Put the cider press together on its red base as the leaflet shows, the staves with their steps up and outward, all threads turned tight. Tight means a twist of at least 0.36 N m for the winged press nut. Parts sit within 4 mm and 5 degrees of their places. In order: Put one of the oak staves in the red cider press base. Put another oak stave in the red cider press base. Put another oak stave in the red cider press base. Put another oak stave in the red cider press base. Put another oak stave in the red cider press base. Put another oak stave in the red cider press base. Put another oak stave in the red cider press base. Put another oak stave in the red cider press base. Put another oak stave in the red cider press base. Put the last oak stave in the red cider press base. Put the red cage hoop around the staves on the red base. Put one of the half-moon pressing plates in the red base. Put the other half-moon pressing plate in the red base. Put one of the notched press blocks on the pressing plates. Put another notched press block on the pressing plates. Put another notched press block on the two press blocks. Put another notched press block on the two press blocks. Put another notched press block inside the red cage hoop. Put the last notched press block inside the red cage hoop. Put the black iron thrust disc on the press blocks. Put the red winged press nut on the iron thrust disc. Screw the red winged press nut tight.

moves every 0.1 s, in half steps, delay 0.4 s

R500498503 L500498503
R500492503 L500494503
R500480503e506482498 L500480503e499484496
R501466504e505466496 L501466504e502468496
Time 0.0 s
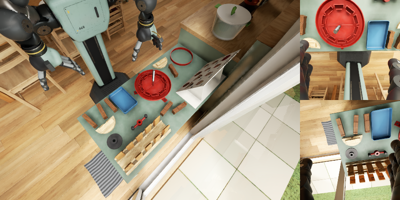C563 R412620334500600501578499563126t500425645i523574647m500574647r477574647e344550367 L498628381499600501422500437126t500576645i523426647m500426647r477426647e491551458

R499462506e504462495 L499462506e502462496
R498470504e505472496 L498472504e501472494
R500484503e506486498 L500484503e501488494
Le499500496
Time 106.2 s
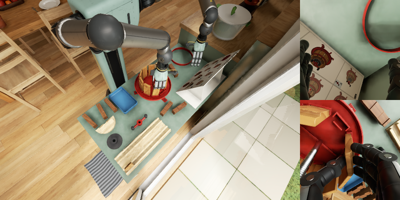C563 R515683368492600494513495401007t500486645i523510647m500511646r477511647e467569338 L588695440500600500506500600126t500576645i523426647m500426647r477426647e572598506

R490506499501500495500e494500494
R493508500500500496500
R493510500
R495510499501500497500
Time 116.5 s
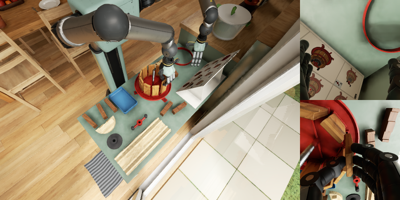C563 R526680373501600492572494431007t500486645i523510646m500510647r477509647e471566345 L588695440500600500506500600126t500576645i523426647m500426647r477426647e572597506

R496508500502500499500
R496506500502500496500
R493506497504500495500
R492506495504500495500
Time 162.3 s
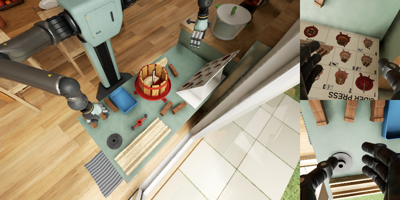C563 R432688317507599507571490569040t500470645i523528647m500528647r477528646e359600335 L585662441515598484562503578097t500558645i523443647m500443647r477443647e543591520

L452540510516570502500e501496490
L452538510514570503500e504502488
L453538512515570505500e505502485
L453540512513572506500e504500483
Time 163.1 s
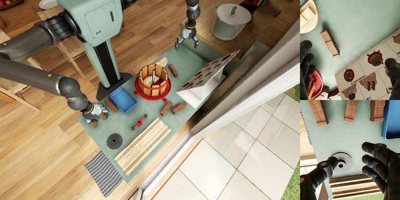C563 R432688317507599507571490569040t500470645i523528647m500528647r477528646e359600335 L566678446505600497600495493122t500570645i523431647m500431647r477431647e544592518

L453540512508572512500
L453540512506570513500e505500475
L453540512504570514500e504500473
L453538512504570517500e505504471
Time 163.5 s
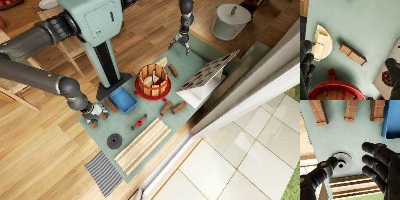C563 R432688317507599507571490569040t500470645i523528647m500528647r477528646e359600335 L556687448499600504581503441122t500571645i523431647m500431647r477431647e545592515

L453540512504570517500e510522472
L453540512502570518500e513530475
L454540513501570521500
L454538511500570522500
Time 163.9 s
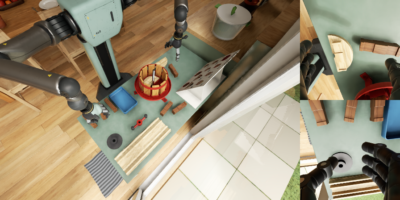C563 R432688317507599507571490569040t500470645i523528647m500528647r477528646e359600335 L546696450494599511538513408122t500571645i523431647m500431647r477431647e546593510

L453540512500568522500e509524466
L454538511499564520500e510534472
L465528508496550517500
L478518507498532511500
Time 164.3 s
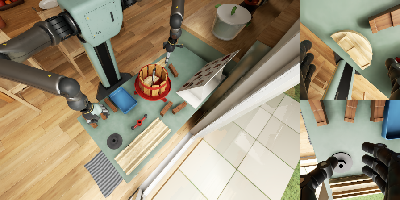C563 R432688317507599507571490569040t500470645i523528647m500528647r477528646e359600335 L535705453487598518484516403122t500571645i523431647m500431647r477431647e548598504

L489508505500516507500
hold
hold
hold
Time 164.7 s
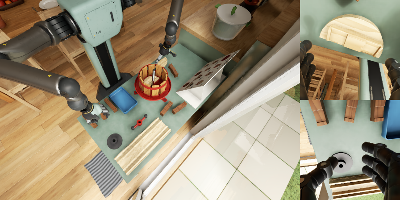C563 R432688317507599507571490569040t500470645i523528647m500528647r477528646e359600335 L526713455483596524440509421122t500571645i523431647m500431647r477431647e549603499

L503512501t500496500i500503500m500502500r500503500
L506526501497500499500t500492500i500506500m500506500r500506500e504524495
L504532502t500490500i500509500m500509500r500509500e506536498
L502528503t500490500i500510500m500510500r500510500e506530501
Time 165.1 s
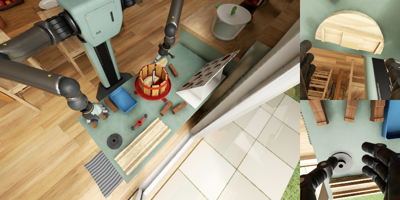C563 R432688317507599507571490569040t500470645i523528647m500528647r477528646e359600335 L525714455481595525434507425122t500571645i523431647m500431647r477431647e550604497

L499516503i500510499m500510499r500510499
Lt500499500i500511499m500510499r500511499
L498498501t500507500i500498500m500510500r500510500
Lt500501500i500500501m500498500r500499500
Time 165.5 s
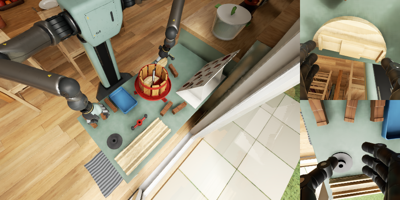C563 R432688317507599507571490569040t500470645i523528647m500528647r477528646e359600335 L525720455482595525434506425106t500562645i523439647m500439647r477439647e551608497

Lt500494502i500501501m500497501r500497501
Lt500488501i500509500m500502500r500501500
Li500508500r500504500
Lt500492500i500508500
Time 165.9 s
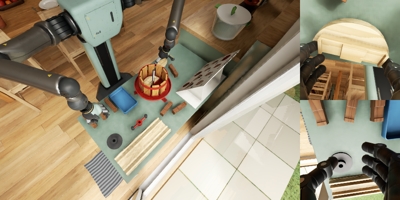C563 R432688317507599507571490569040t500470645i523528647m500528647r477528646e358600335 L525721455482595524434506425096t500564645i523442646m500450647r477451646e551610498

Lt500494500i500510501
Li500511501
Lr500501500
hold
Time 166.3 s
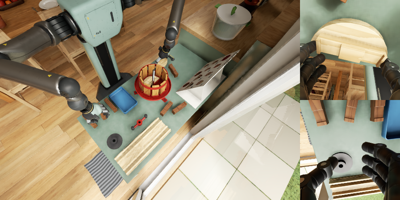C563 R432688317507599507571490569040t500470645i523528647m500528647r477528646e359600335 L525721455482595524434506425091t500559646i523442646m500451647r477451647e551610497

Lt500493501i500511501m500501500r500502500
Lt500489501i500513501m500503500r500503500
L498494501
L499476498t500486501i500516501m500505500r500505500
L498450494i500517501
L495424477
L492402458500498500500m500502500
L490394447e482436464
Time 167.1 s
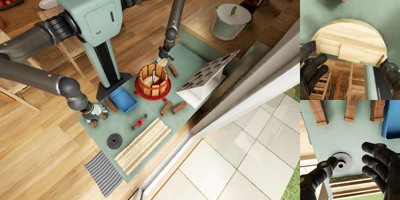C563 R432688317507599507571490569040t500470645i523528647m500528647r477528646e359600335 L525720455482595524434506425087t500558645i523442646m500454647r477455647e551610497

L489394443500498500500e473418458
L488394441499498498500e462408456
L487394444e458416458
L489392443500498500500e451418458
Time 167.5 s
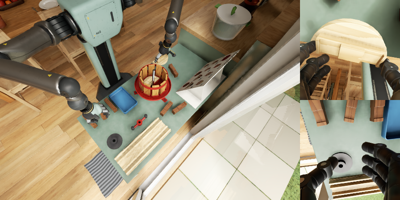C563 R432688317507599507571490569040t500470645i523528647m500528647r477528646e358600335 L525702448482595524435506425083t500558645i523442646m500457647r477458647e549602497

L488396441e446424454
L487402432500498500500e438428445
L485408422500496500500e434438435
L484422413499496498500e435456423
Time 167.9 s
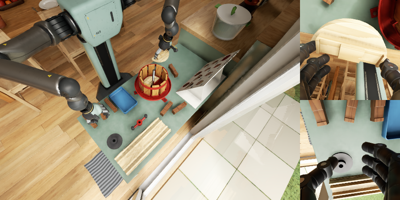C563 R432688317507599507571490569040t500470645i523528647m500528647r477528646e359600335 L522679435482596523435507424083t500558645i523442646m500458647r477459647e542584489

L482436402e426462412
L482454395498496501500e423478400
L481472390497496499500
L482502392497496499500
